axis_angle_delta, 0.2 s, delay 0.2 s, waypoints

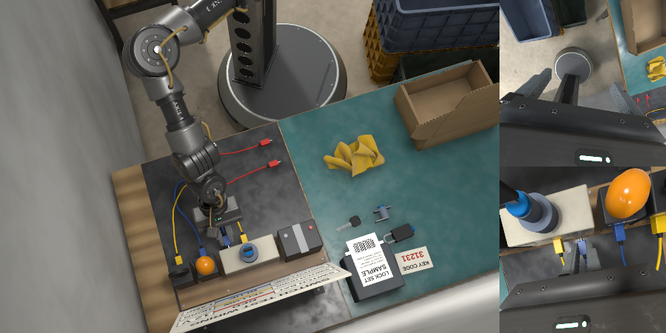R 120 -843 60, 29 -36 -89, -79 -61 0, 14. L 385 -45 371, 0 0 -100, 0 -100 0, 110. Base. Camera 309 -1034 1301, -15 30 -94, 94 34 -4

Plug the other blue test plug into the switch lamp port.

right position: 0.8 -1.2 0.0; rotation: -0.46 -0.27 0.85 0.5; gripper: 0.0
left position: -0.1 0.1 0.0
base: 0.0 0.0 0.0
